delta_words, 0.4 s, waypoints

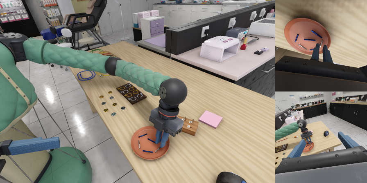R -162 210 103, 93 22 29, 31 -8 -95, 110. L 40 472 329, -22 95 -21, 69 0 -73, 13. Camera 511, -6 57 82, 100 10 0

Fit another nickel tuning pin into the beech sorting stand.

R left 1 near 1 tipaway 0 L down 6 tipaway 0
